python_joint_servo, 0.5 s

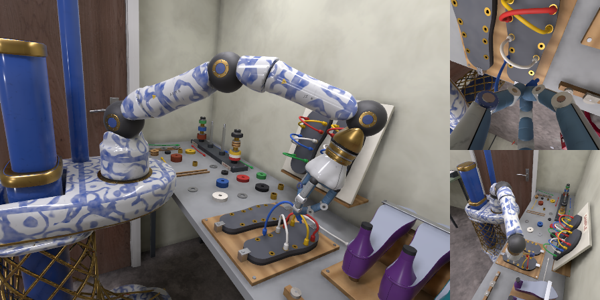R joints 45 56 -12 52 7 93 53, 394 -407 155, -25 26 -93, -32 -93 -18, 0, tips 0 -7 148, 2 3 144, -8 6 148. Torso joints 533. Base. Camera -55 -769 451, 50 82 -29, 86 -49 9
arm.servo_j([0.785, 0.976, -0.205, 0.915, 0.128, 1.630, 0.923])
arm.gripper.move(0.000)
arm.move_thumb(0.000, -0.007, 0.148)
arm.move_index(0.002, 0.003, 0.144)
arm.move_middle(-0.008, 0.006, 0.148)
torso.move(0.533)
base.move(0.000, 0.000, 0.000)

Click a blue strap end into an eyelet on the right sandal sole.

arm.servo_j([0.845, 1.333, -0.186, 0.413, 0.233, 1.954, 1.136])
arm.gripper.move(0.027)
arm.move_thumb(0.000, 0.019, 0.131)
arm.move_index(-0.019, -0.011, 0.125)
arm.move_middle(0.023, -0.014, 0.122)
